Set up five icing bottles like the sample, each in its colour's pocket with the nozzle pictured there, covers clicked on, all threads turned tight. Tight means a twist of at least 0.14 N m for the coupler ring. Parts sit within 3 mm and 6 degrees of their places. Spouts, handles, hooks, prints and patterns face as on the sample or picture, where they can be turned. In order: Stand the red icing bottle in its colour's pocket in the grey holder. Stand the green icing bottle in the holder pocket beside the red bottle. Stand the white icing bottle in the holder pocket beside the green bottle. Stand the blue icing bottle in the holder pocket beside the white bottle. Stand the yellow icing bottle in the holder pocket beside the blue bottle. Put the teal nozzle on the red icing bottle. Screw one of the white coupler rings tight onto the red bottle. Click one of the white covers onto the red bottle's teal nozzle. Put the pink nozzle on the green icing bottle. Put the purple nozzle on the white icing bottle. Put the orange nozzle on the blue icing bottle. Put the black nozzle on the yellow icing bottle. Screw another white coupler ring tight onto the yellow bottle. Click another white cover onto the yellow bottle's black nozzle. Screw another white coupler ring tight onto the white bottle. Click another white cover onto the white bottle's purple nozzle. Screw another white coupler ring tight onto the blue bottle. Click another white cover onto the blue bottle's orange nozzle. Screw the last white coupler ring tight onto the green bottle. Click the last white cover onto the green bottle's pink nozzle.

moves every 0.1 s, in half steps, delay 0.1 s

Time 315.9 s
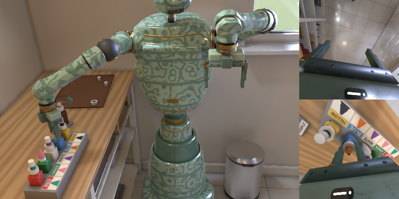C530 R389691523500600500556500417035e451610551 L557630494500600501599500488110e603590548

R503500501499610498500
R503500501502610499500
R502500499501610497500e496496502
R500500500499610498500
R501500502499610498500
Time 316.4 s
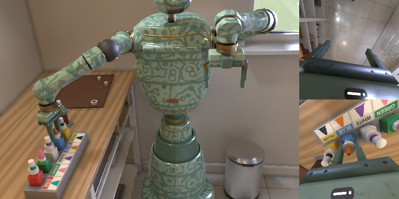C530 R389691523500600500457500410035e451610551 L557630494500600501599500488110e603590548

R501500502500610500500
R500500500500608500500
R500500500499610498500e498498501
R500500500499608498500
R500500500500588500500
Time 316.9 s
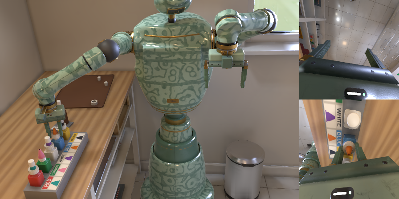C530 R389691523500600500400500501035e451611551 L557630494500600501599500488110e603590548

R500500500500562500510
R501500502500532500509
hold
hold
R500498500500500500500
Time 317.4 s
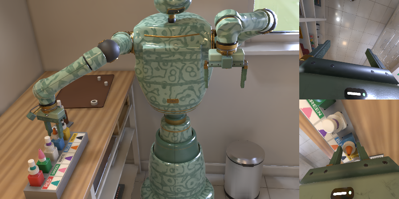C530 R389691523500600500408500539044e452611551 L557630494500600501599500488110e603590548

hold
hold
hold
R501498502500466500500e494494501
R501498502500430500500
R500498500498406501500
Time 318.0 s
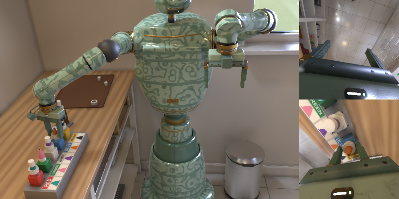C530 R389691523500600500405500530044e451611551 L557630494500600501599500488110e603590548

R498500501498396501500
R501500502501392502500e497500499
R501500502501390502500
R500498500498390501500
R501498502498390501500e500498500
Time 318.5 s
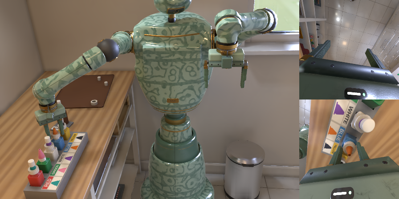C530 R389691523500600500428500431044e451611551 L557630494500600501599500488110e603590548

R501500502500390500500
R500500500501390502500e496498500
R498498501499390503500
R499498503500392500500
R501498502500390500500
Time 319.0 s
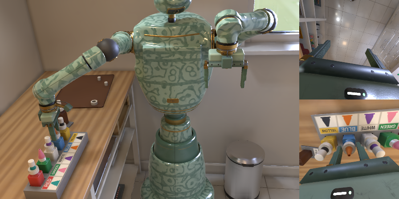C530 R389691523500600500513500401044e451610551 L557630494500600501599500488110e603590548

R501498502500390500500e501496502
R501498502498390501500
R500498500498392501500
R500500500501392502500e496498500
R500500500501390502500
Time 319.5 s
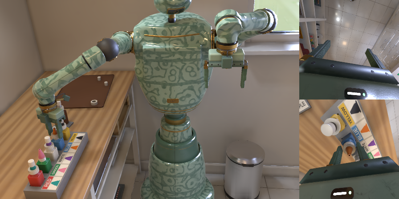C530 R389691523500600499592499460044e451610551 L557630494500600501599500488110e603590548

R499498503498390501500
R499500503498390501500
R501500502499390503500e500496500
R501500502501390502500
R501498502500390500500
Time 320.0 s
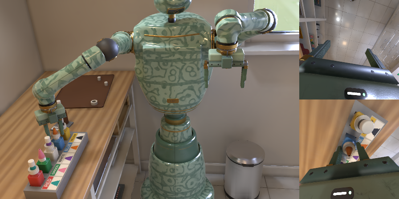C530 R389691523500600500574500567044e450609551 L557630494500600501599500488110e603590548

R500498500498392501500
R500498500498390501500e498494501
R501500502499394503500
R499498503499414503500
R500498500500438500500
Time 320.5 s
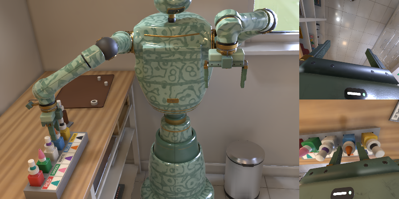C530 R389691523500600500484500599044e450609551 L557630494500600501599500488110e603590548

R500500500500466500500
hold
hold
R501498502500500500486
hold
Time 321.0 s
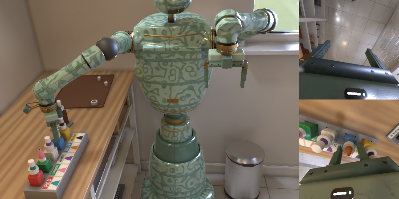C530 R389691523500600500463500593044e450609551 L557630494500600501599500488110e603590548

hold
hold
R498498501500506500500
R498498501500536500495e497496499
R499498503500568500500
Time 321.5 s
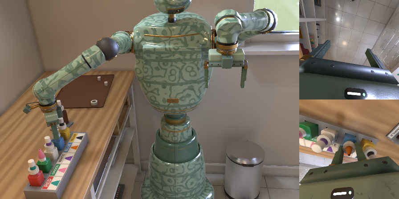C530 R389691523500600500464500593035e450609551 L557630494500600501599500488110e603590548

R501500502500590500500
R501500502502604499500
R501500502502610499500e497500499
R499500503502610499500
R499500503501610497500
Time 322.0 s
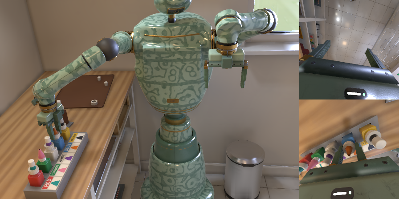C530 R389691523500600500546500589035e450609551 L557630494500600501599500488110e603590548

R499500503501608497500
R501500502502610499500e500500500
R502500504502610499500
R502500504499610498500
R501500502499608498500
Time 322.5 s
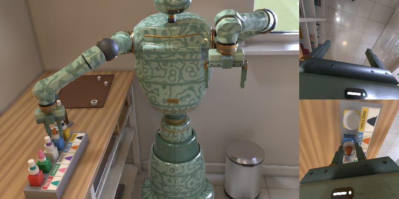C530 R389691523499600500600501505035e451610551 L557630494500600501599500488110e603590548

R501500502501610497500e498500501
R501500502501610497500
R501500502501610497500
R501500502499610498500
R501500502499610498500e500500500
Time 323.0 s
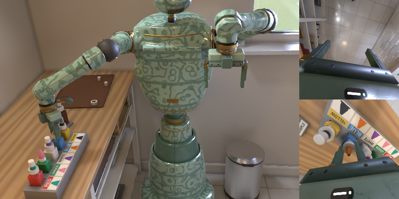C530 R389691523500600500556500417035e451611551 L557630494500600501599500488110e603590548

R500500500499610498500
R502500499499610498500e498496501
R502500499500610500500
R500500500500610500500
R500500500499610498500
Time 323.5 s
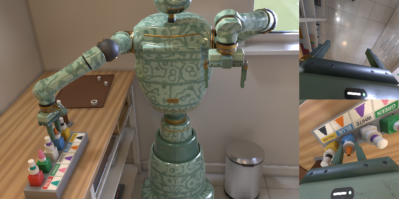C530 R389692523500600500457500410035e451611551 L557630494500600501599500488110e603590548

R500500500499610498500e498498501
R500500500499610498500
R500500500500610500500
R501500502500606500500
R501500502500586500500e496496500
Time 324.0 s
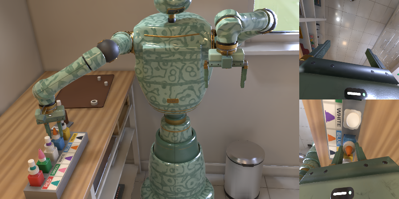C530 R389692523500600500400500502035e451612551 L557630494500600501599500488110e603590548

R500500500500562500510
R500498500500534500509
hold
R501498502
hold
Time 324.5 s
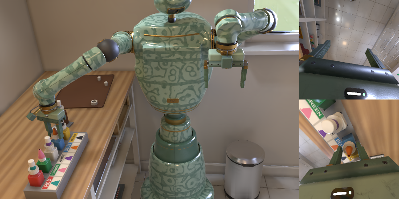C530 R389692523500600500408500540044e451611551 L557630494500600501599500488110e603590548

hold
hold
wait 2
R500500500500464500500
R500500500500426500500
R499500503500406500500
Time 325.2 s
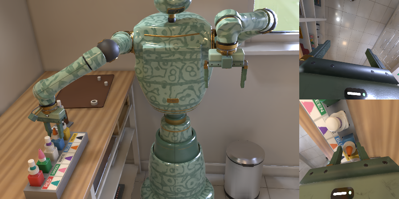C530 R389692523500600500402500522044e451611551 L557630494500600501599500488110e603590548

R499498503500396500500e499494503
R501498502498392501500
R500498500498390501500
R500498500499390503500
R500500500501390502500e496498500
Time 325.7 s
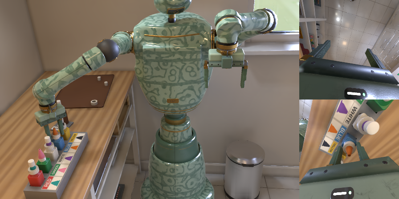C530 R389692523500600500429500430044e451611551 L557630494500600501599500488110e603590548

R501500502500390500500
R499498503500392500500
R499498503498392501500
R501500502498390501500
R501500502501390502500e498496501
